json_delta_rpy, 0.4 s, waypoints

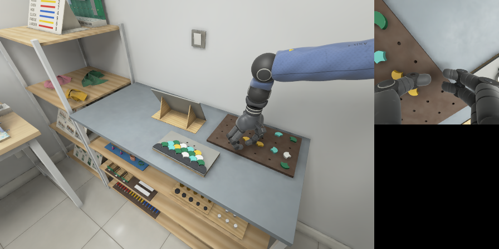R 733 -165 62, -1 3 -100, -38 92 3, 22, tips 0 -23 159, 15 21 160, -15 21 160. Camera 142 6 629, 78 10 -62, 13 -99 0

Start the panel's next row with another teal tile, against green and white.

{"arm": {"position": {"x": 22.1, "y": -125.6, "z": -5.6}, "rotation": {"roll": 0.5, "pitch": 0.6, "yaw": -27.2}, "thumb": {"thumb_x": 0.0, "thumb_y": 0.1, "thumb_z": 0.0}, "index": {"index_x": 0.0, "index_y": 0.1, "index_z": -0.1}, "middle": {"middle_x": 0.0, "middle_y": 0.3, "middle_z": -0.1}}}
